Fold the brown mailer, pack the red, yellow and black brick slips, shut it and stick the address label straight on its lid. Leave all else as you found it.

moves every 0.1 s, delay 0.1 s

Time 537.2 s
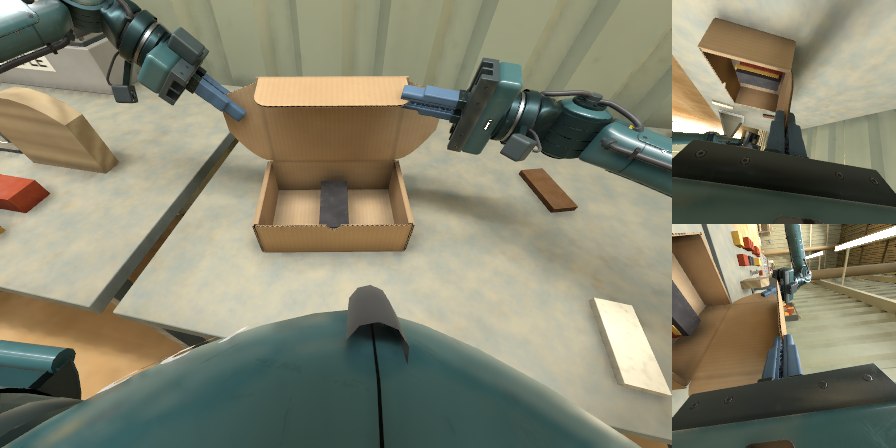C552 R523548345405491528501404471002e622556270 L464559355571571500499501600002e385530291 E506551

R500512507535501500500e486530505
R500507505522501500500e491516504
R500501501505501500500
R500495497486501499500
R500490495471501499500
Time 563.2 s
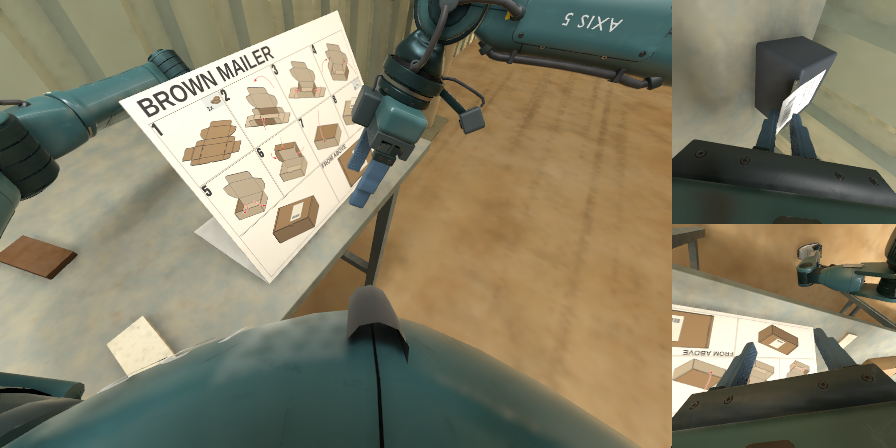C552 R507569322463592488499486401080e595521296 L405583424461553575454418534009e407546310 E506551

hold
hold
hold
hold
L502508499
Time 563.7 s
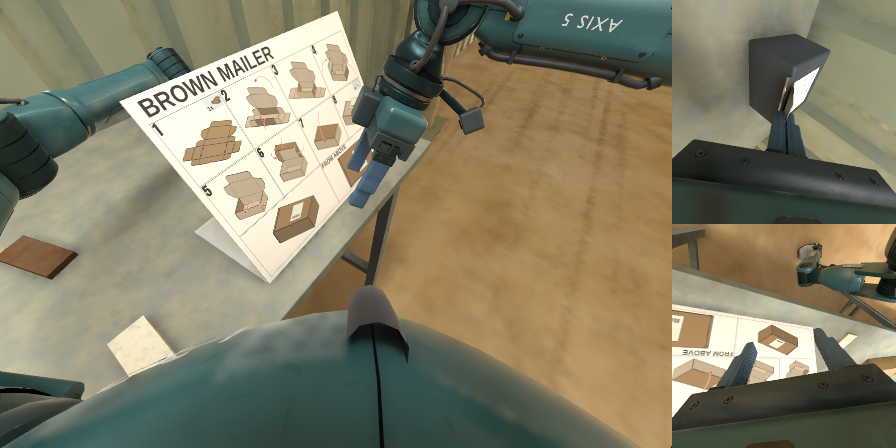C551 R507569323463592488499486401080e595521296 L404581424460551576455417532000e407546310 E506551

L502502499
L501494500
L498482502
L496471504
L495470504
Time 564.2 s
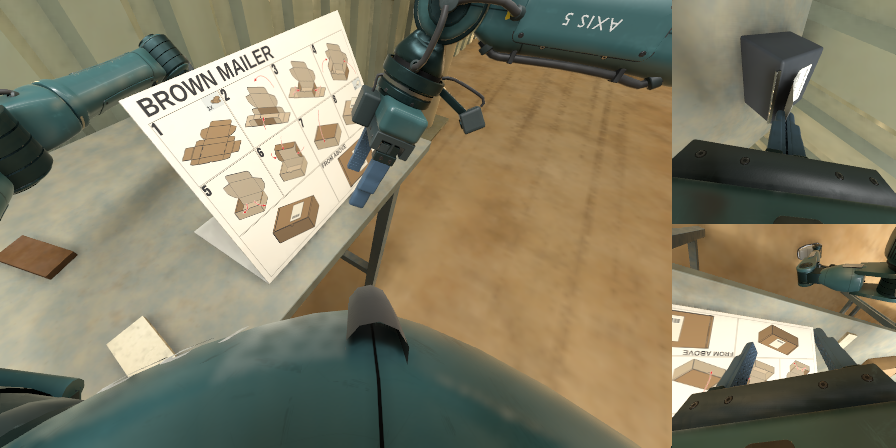C552 R507569323463592488499486401080e595521296 L403574425461553576454418534000e407543310 E506551

L494470504499500500500
L494470504
L495471504
L496476503
L497482502
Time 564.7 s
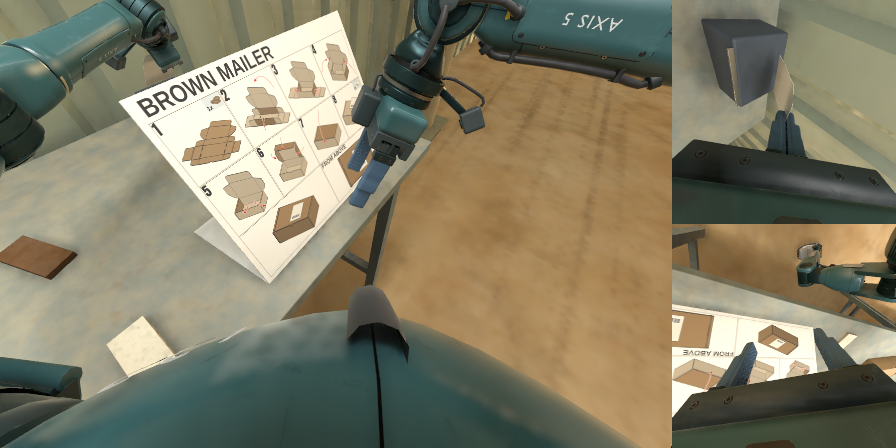C552 R507569323463592488499486401080e595521296 L401558427461553575454418534000e410536312 E506551

L499491501
L500497500
L500500500
hold
R501498500501499500500 L501500498500501500500
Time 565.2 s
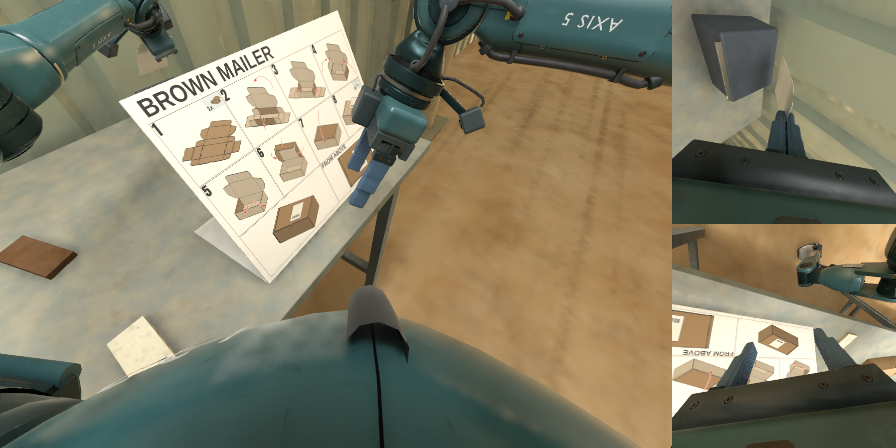C552 R507569322463592487499486401080e595521296 L400556427461553575454418534000e410535312 E506551

R505489502507494498500 L504497489499505499500
R511478504514488495500 L508494477497511499500
R518467507520481492500 L511489464497518499500
R525459511525475489500 L515487454496523498500
R529458514525472486500 L517487450496526498500e455496455
